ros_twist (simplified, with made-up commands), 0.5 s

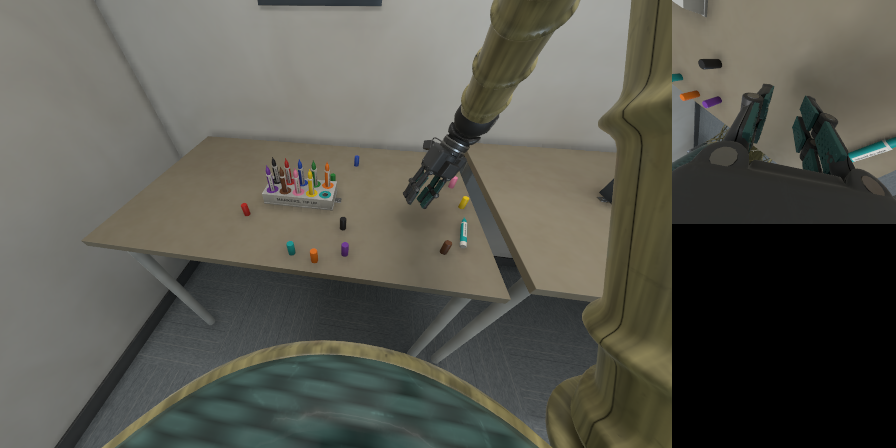R 660 -147 105, -15 34 -93, 17 -92 -36, 38. Base. Camera 130 11 517, 68 10 -72, 14 -99 0

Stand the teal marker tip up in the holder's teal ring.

twist: {linear: {x: -0.022, y: -0.246, z: -0.026}, angular: {x: -0.60, y: 0.57, z: -0.63}}
gripper: {position: 0.038}
cmd_vel: {linear: {x: 0.000, y: 0.000}, angular: {z: 0.000}}
